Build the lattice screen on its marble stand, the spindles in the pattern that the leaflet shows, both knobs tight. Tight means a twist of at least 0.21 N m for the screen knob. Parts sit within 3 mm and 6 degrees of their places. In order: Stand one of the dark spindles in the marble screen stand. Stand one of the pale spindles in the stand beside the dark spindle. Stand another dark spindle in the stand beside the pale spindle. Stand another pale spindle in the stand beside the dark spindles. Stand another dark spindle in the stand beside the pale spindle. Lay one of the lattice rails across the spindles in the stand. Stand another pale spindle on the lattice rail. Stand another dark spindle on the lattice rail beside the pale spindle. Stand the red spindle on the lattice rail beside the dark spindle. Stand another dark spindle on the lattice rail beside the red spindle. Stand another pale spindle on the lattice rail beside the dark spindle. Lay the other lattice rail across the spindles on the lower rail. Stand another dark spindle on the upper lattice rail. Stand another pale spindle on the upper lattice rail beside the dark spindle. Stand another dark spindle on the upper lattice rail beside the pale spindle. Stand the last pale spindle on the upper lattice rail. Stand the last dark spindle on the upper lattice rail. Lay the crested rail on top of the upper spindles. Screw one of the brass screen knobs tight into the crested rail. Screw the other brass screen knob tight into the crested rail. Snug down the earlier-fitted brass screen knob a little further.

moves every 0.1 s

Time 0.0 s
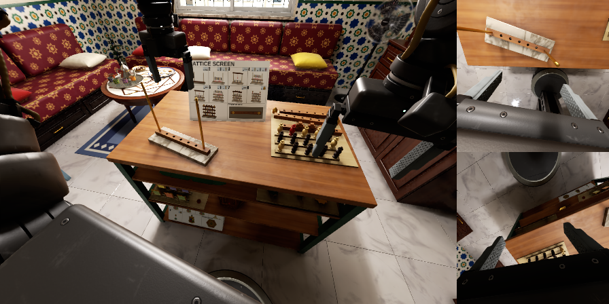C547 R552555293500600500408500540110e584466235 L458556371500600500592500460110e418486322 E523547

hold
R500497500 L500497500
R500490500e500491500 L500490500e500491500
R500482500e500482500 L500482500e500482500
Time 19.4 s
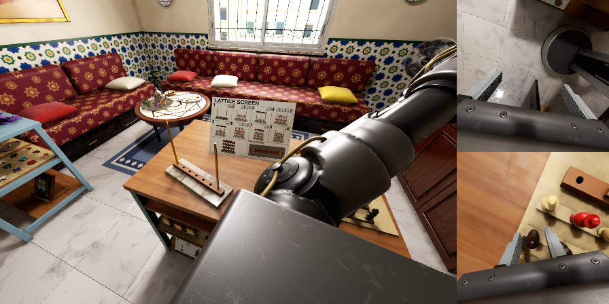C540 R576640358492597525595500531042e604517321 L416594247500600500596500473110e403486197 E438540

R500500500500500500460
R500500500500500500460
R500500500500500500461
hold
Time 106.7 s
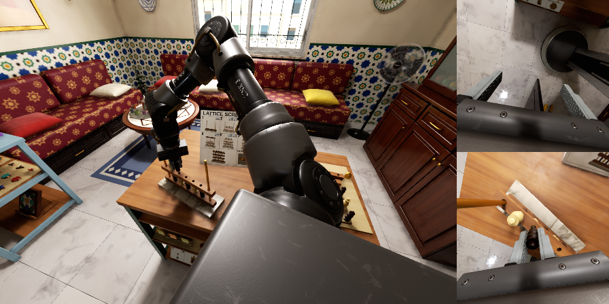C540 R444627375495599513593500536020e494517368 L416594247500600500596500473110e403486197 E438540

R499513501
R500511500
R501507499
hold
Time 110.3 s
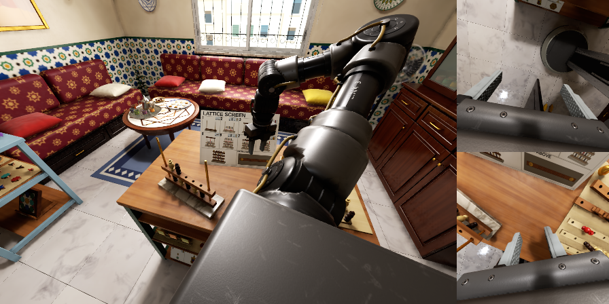C540 R530611379497600504592501540043e582515351 L416594247500600500596500473110e402486197 E438540

R553523496
R552525495499500499500
R552526493
R551527493499499499500
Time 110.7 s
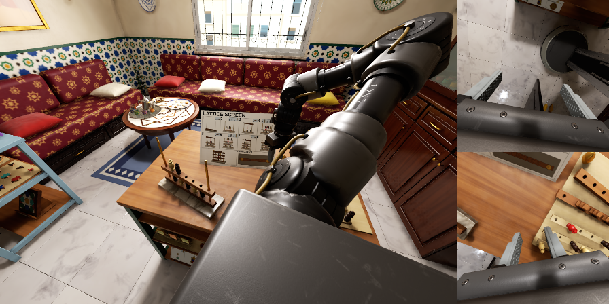C540 R551620377498600503592501540043e590515342 L416594247500600500596500473110e403486197 E438540

R550528493499499499500
R549529493
R548530492499500499500
R545529493499500499500
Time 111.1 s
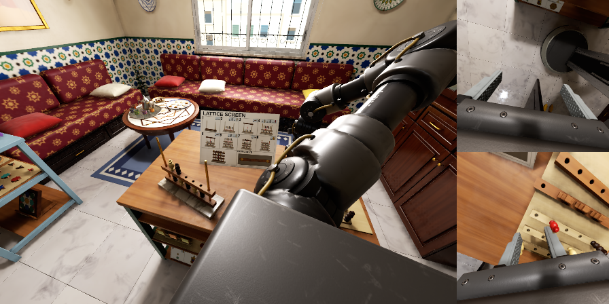C540 R571632374499600501591500541043e596518337 L416594247500600500596500473110e403486197 E438540

R540528494499500499500
R530524495
R521519496
R510511498
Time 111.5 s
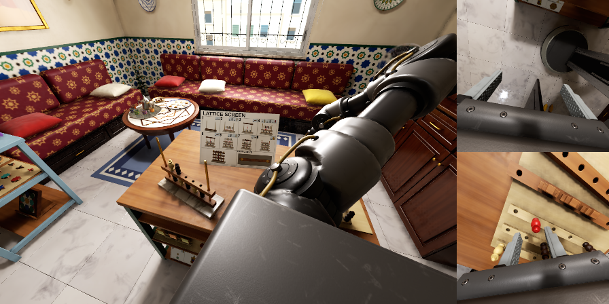C540 R584642372500600500591500541043e599523336 L416594247500600500596500473110e402486197 E438540

hold
R500500500
hold
hold
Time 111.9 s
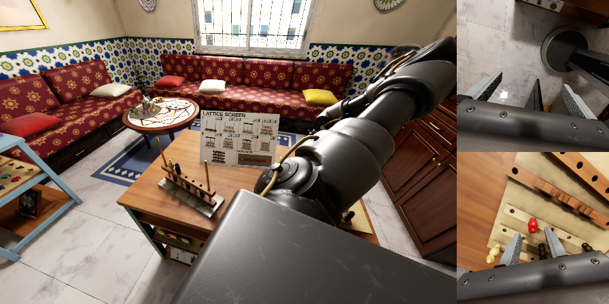C540 R585643372500600500591500541043e599524336 L416594247500600500596500473110e403486197 E438540

R500508500e501508503
R499517500e501514507
R499525500e500518510
R500527500e499519511
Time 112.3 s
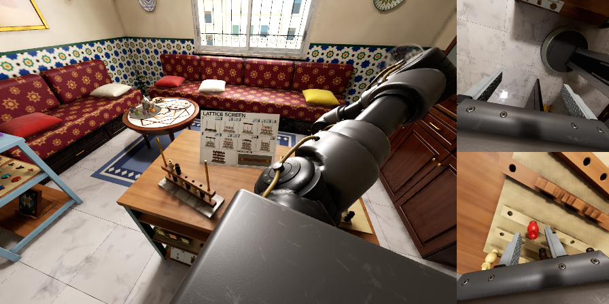C540 R585650372500600500591500541043e599528338 L416594247500600500596500473110e403486197 E438540

R500525500e498518511
R500519500e498514509
R500510499e499507504
Re500503501
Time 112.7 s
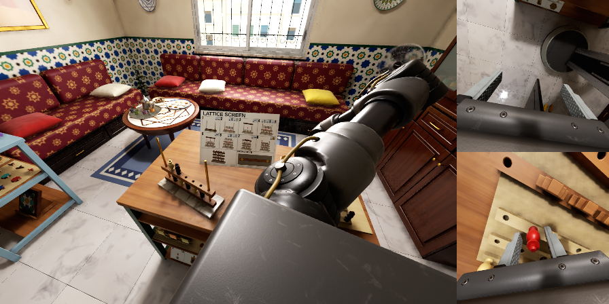C540 R585657372500600500591500541043e598534342 L416594247500600500596500473110e403486197 E438540

hold
R500499500500500500460
R500500500500500500460
R500500500500500500461
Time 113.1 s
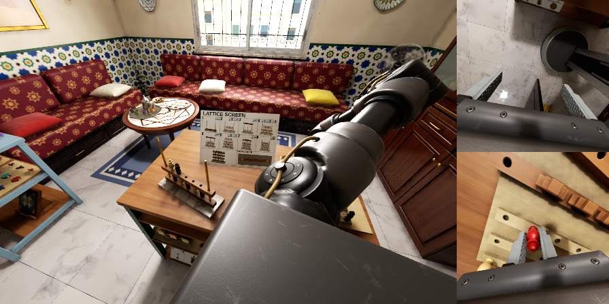C540 R585657372500600500591500541023e599534342 L416594247500600500596500473110e403486197 E438540

hold
hold
hold
R500489500
R499478500
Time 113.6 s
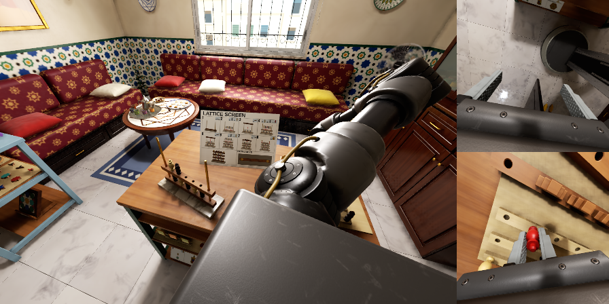C540 R585654372500600500591500541022e599533341 L416594247500600500596500473110e403486197 E438540

R491468497
R481464493
R471460490e498476488
R465458488e497475488
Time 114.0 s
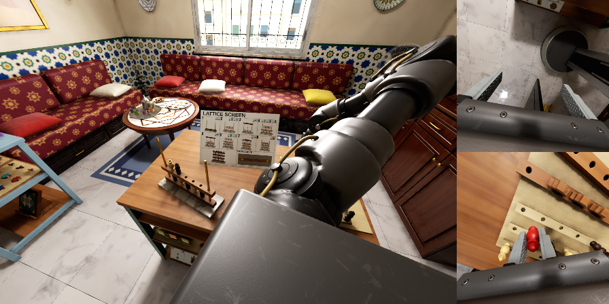C540 R577640370500600501591500541022e598523337 L416594247500600500596500473110e403486197 E438540

R462457487e493475491
R460457487499500500500e491475494
R460458487
R458460488
